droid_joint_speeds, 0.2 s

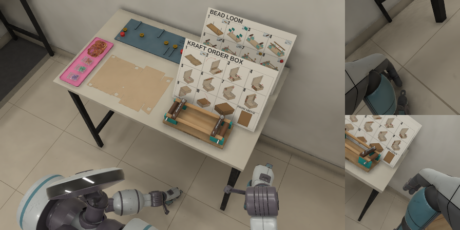R joints 100 107 -17 123 -75 82 -153, 545 -479 957, 0 1 -100, 100 0 0, 119, tips 21 -14 152, 30 130 154, 6 130 155. L joints 54 12 -54 76 -12 -41 45, 615 -72 5, 0 0 -100, -94 33 0, 13, tips 24 -35 133, 26 -82 135, 9 -55 93. Torso joints 81. Base. Camera 99 -442 2068, 45 28 -85, 47 -88 -5

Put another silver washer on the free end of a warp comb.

[0.00, 0.00, 0.00, 0.00, 0.00, 0.00, 0.00, 0.00, 0.000, 0.000, 0.000, 0.000, 0.000, 0.000, 0.000, 0.000, 0.000, 0.00, -0.01, 0.00, -0.04, -0.02, 0.03, 0.01, 0.90, 0.000, 0.000, 0.000, 0.000, 0.000, 0.000, 0.000, 0.000, 0.000, 0.000, 0.000, 0.000, 0.00]
